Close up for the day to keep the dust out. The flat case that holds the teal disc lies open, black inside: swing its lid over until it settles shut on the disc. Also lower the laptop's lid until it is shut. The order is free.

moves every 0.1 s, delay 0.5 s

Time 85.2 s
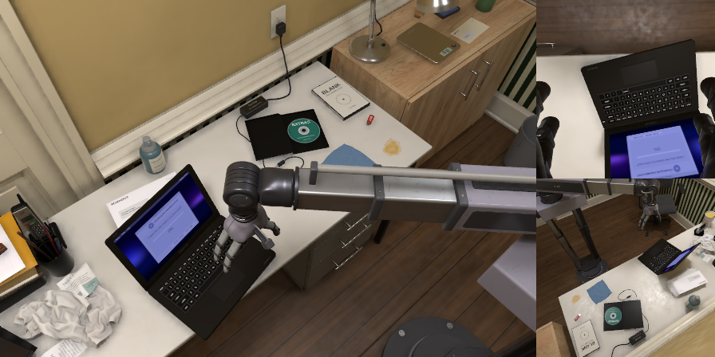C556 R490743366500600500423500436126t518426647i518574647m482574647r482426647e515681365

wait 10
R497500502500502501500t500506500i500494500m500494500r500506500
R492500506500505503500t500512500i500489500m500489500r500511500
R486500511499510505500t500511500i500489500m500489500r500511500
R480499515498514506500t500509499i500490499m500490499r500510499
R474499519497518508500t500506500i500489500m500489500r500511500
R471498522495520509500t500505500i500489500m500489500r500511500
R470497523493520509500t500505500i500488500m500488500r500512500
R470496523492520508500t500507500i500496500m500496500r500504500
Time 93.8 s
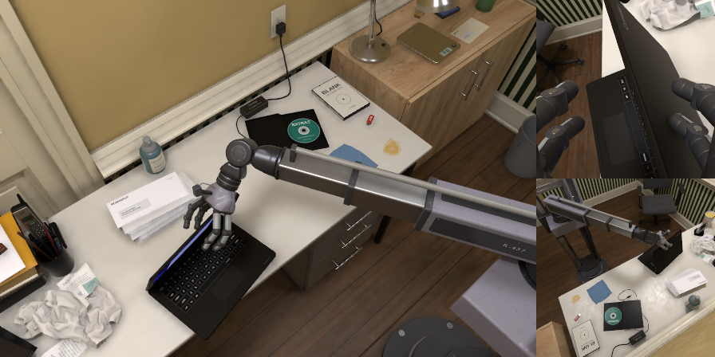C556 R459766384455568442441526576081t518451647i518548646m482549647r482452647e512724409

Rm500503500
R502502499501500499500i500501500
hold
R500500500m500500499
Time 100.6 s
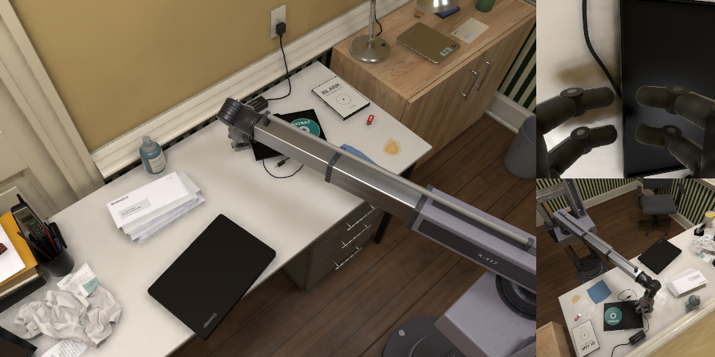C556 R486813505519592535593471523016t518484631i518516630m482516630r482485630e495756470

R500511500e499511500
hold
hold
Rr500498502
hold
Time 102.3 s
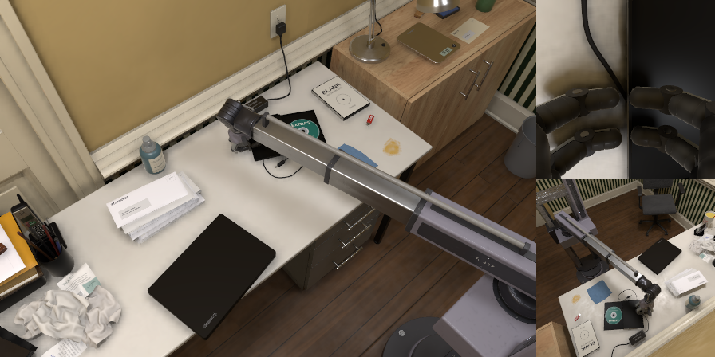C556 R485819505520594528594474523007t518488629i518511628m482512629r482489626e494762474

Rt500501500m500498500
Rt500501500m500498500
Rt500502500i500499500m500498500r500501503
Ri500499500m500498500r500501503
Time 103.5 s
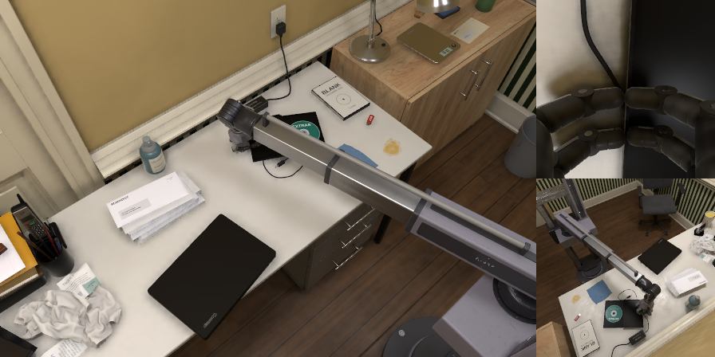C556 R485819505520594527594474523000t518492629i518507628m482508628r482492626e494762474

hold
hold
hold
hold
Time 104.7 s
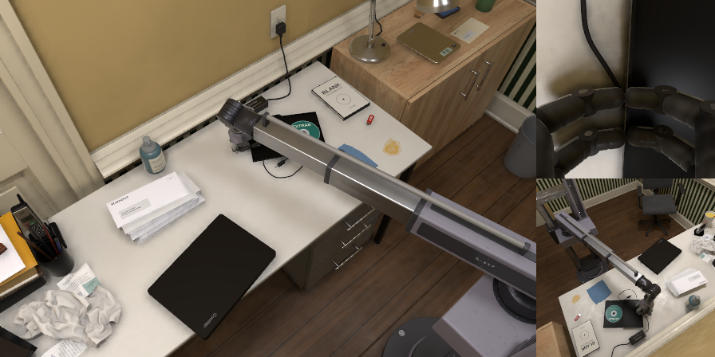C556 R485819505520594527594474523000t518493629i518507628m482508628r482492626e494762474

hold
hold
hold
hold
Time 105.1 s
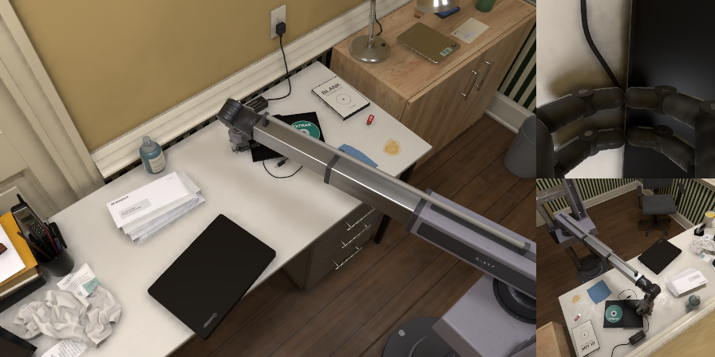C556 R485819505520594527594474523000t518493629i518507628m482508628r482492626e494762474

hold
hold
hold
hold
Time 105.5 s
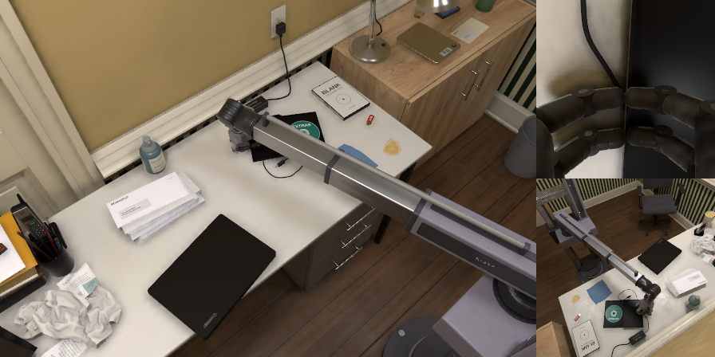C556 R485819505520594527594474523000t518493629i518507628m482508628r482492626e494762474

hold
hold
hold
hold
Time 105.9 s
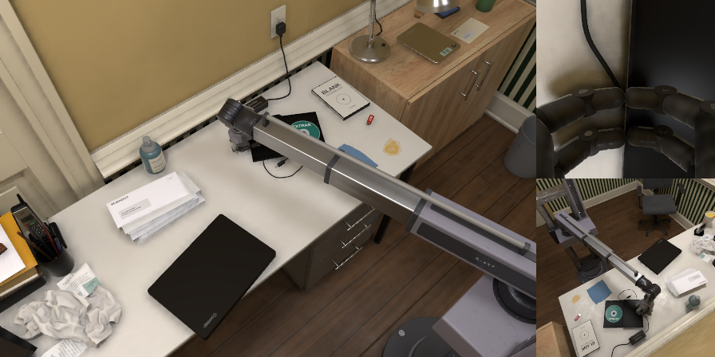C556 R485819505520594527594474523000t518493629i518507628m482508628r482492626e494762474

hold
hold
hold
hold
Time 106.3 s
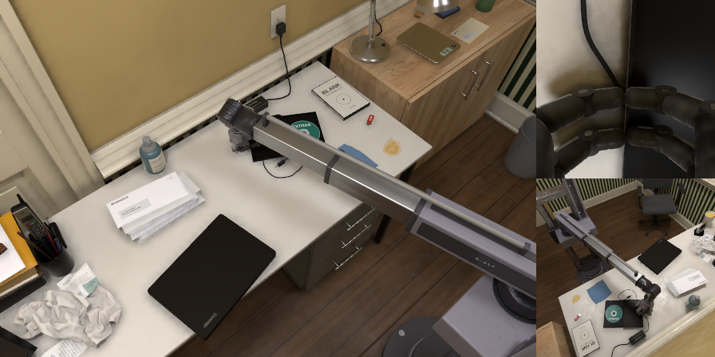C556 R485819505520594527594474523000t518493629i518507628m482508628r482492626e494762474

hold
R502499501504499498500
R502498501506498498500
R502495501510497499500
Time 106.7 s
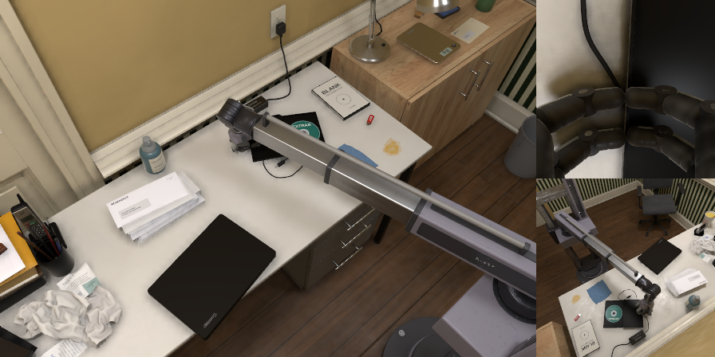C556 R485819505520594527594474523000t518493629i518507628m482508628r482492626e494762474

R502492500513497501500
R502490499515496505500m500497499
R502488498515496508500t500502500i500498500m500496499r500504500
R502487498514496510500r500504499
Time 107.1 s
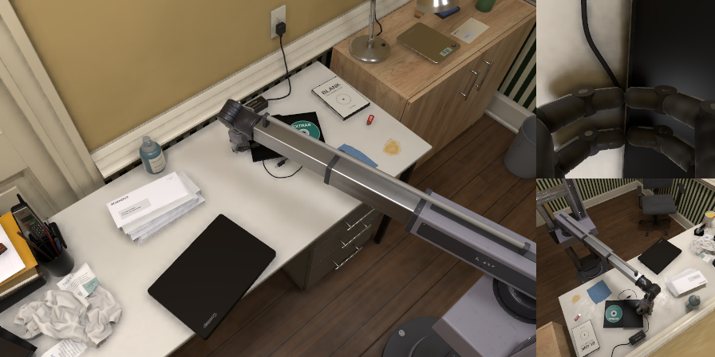C556 R485819505519594529594474523000t518493629i518507628m482508628r482492626e494762474

R502487498513496511500
R503486498512497512500t500499500i500499500m500498499r500502499
R504485498511498513500t500499500i500499500
R505485499510499515500i500499500
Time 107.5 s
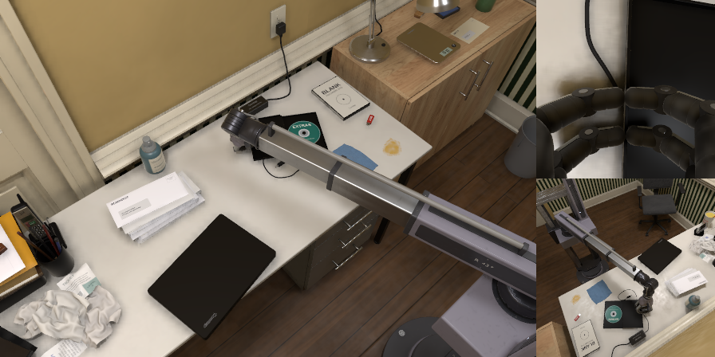C556 R486816505512588546594475523000t518493629i518507628m482508629r482492629e498762465

R506484499509499515500t500502499i500498499m500496498r500504498
R507484499508500515500
R507484500506500516500t500503499i500497499
R508484501505501517500t500501500i500499500m500498499r500502499
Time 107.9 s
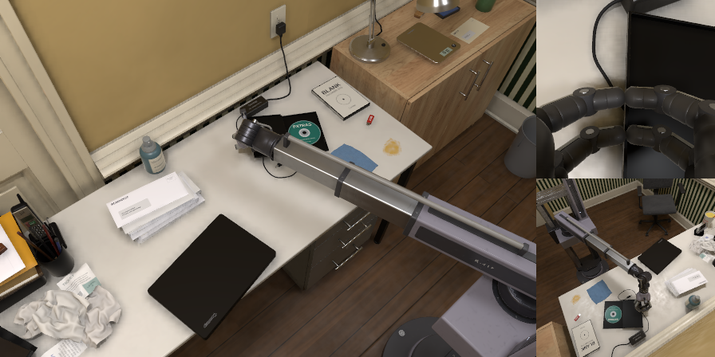C556 R486811505498580560596485523000t518493630i518507629m482507630r482492630e509762455

R509484501504501516500
R509486500503501514500
R508489501502501511500
R505493501501501507500
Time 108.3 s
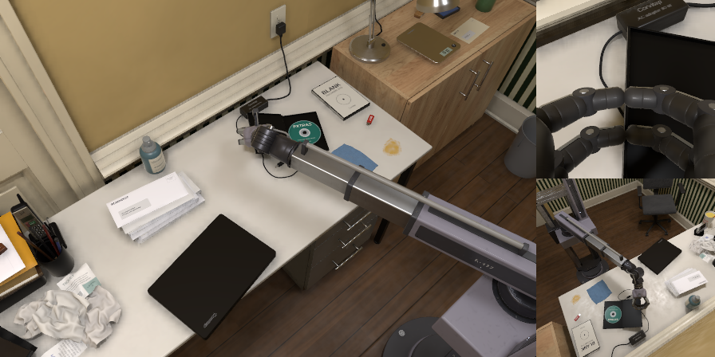C556 R488803505479567571597506523000t518493630i518506629m482507630r482492630e521762448

hold
hold
hold
R503497500500500504500
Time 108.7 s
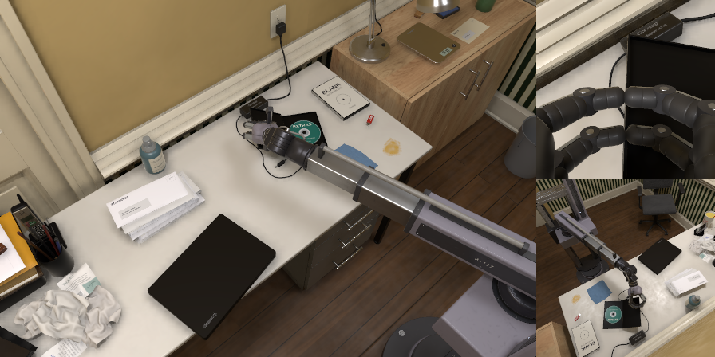C556 R491797505466558575594525523000t518493630i518506630m482507630r482492630e533762445

R507493501500500508500
R512489502500501513500
R515487502499501517500
R517486503498500518500
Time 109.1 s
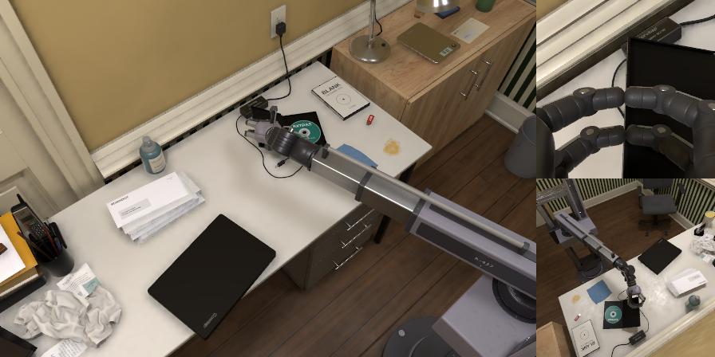C556 R493796505464555575592531522000t518493630i518506630m482507630r482492630e536762445

R518487504497499518500
R519488504495499518500
R520489504494499518500
R521490505493499517500
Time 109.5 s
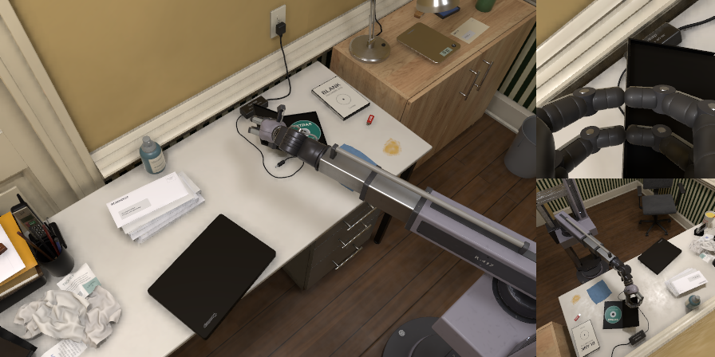C556 R495793506458550576588541522000t518493630i518506630m482507630r482492630e541762445

R521492505492500516500
R520494505490500516500
R519495504489501515500t500501499m500497499
R520497504488501514500
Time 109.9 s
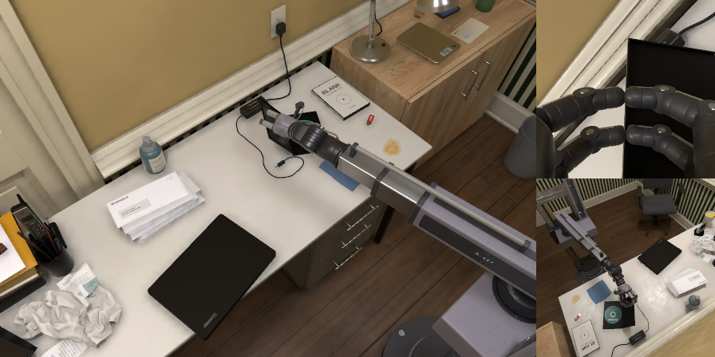C556 R502787507445541573574564519000t518493630i518506630m482507630r482492630e555762446

R520498505487501513500
R520500505487501512500
R520501504487501511500
R520502504488500509500
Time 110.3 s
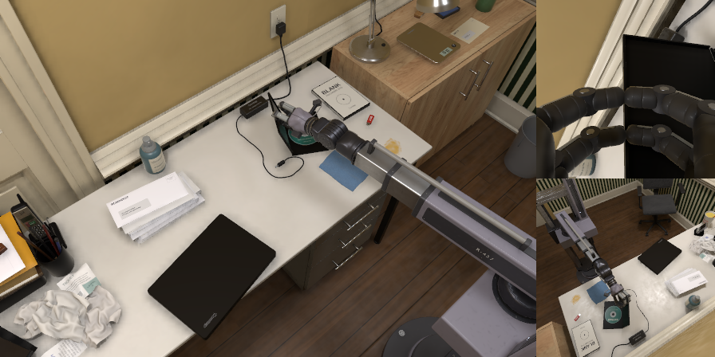C556 R511783509435535568555583510000t518493630i518506630m482507630r482493630e569762450

R519503504492499505500
R518502504500499499500
R516502503507500493500
R513502502511501489500
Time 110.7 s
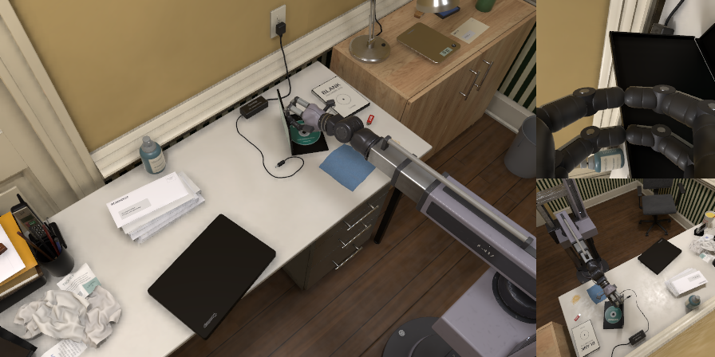C556 R521783511429533562536593491000t518493630i518506630m482507630r482493629e580762453

R510501501513502488500
R507501500513503487500t500501500i500500499m500500499r500503500
R506502500513503486500t500498501i500503501m500504501r500501500
R505503500512504485500t500496501i500504501m500506502r500501500
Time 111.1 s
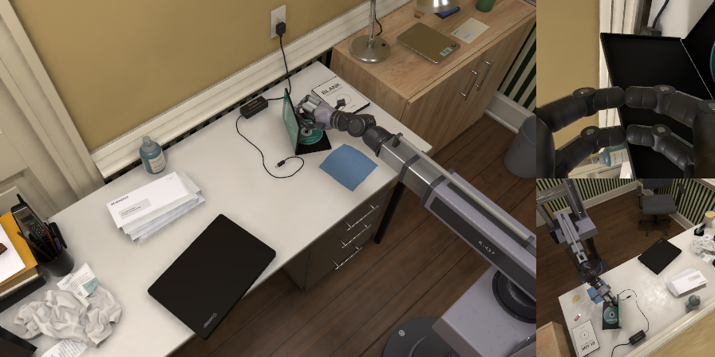C556 R529783512427535559532593485000t518493630i518506630m482507630r482492629e588762456

R504503501511504484500i500504501m500505501r500502499
R504504501511503483500t500497500m500504501r500503499
R504506502509503482500t500497500i500503500m500503500r500505498
R504509502508502481500t500496500i500504500m500504500r500506498
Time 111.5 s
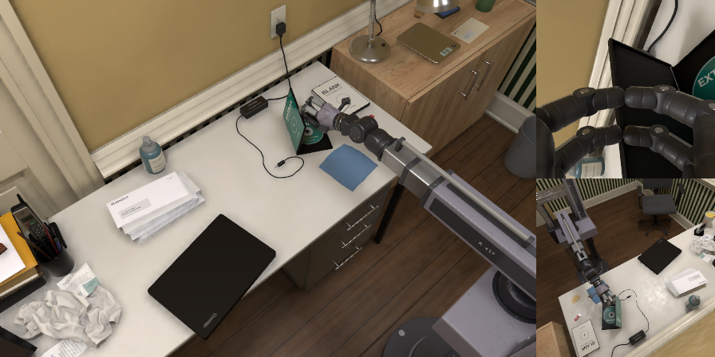C556 R533783513435535567546589499000t518493630i518507630m482505629r482489631e589762452

R505510503506501481500r500507497
R509511503503499482500t500495500i500506500m500506500r500497500
R511516504499497482500t500498500i500502500m500502500r500497500
R512521504495495486500t500494500i500506500m500506500r500492501
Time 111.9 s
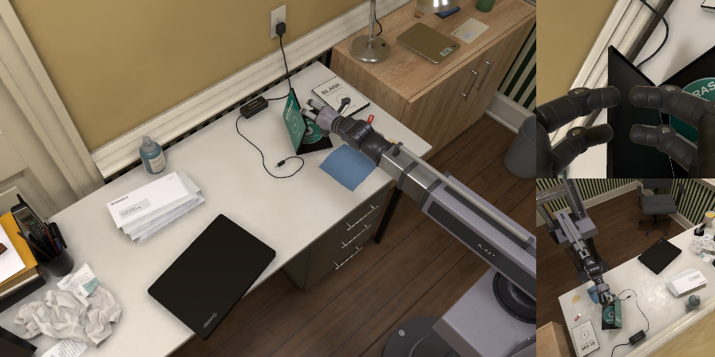C556 R537784513447536576566574511007t518489631i518511631m482511631r482480632e586762448

R513523505490494489500t500499500i500502500m500502500r500497500
R512525506487494492500t500495500i500506500m500506500r500494500
R509525505485493494500t500499500i500502500m500501500r500499500
R507524504485493496500t500494500i500505500m500505500r500495500
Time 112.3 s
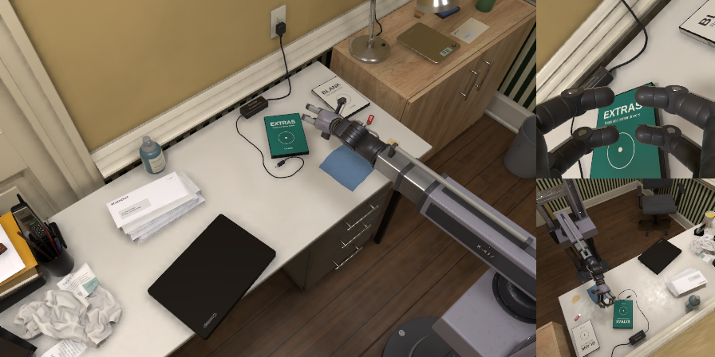C556 R540789514458544579584552516017t518483631i518516631m482516631r482485630e583762447

R505520503486493497500t500499500i500501500m500501500r500499500
R507512503491496498500t500494500i500506500m500507500r500493500
R511503502498499499500t500499500i500502500m500502500r500498500
R513492501506503501500t500494500i500506500m500506500r500494500
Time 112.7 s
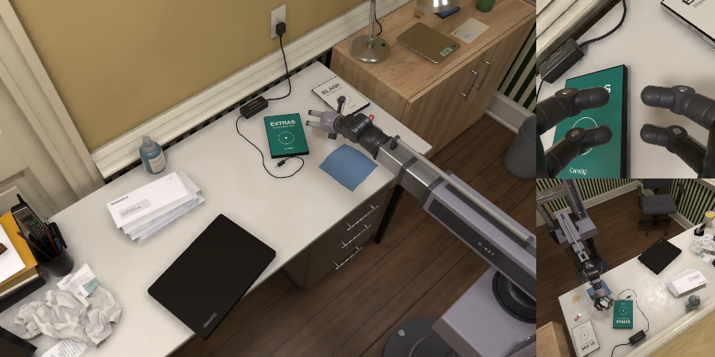C556 R545798516459559569589542517024t518480631i518520631m482520631r482480631e586762454

R512483499512506502500t500499500i500501500m500501500r500499500
R509482498513506502500t500494500i500506500m500506500r500494500
R506486498510504502500t500492506i500510508m500510508r500490508
R503492500t500488512i500515515m500515515r500485515
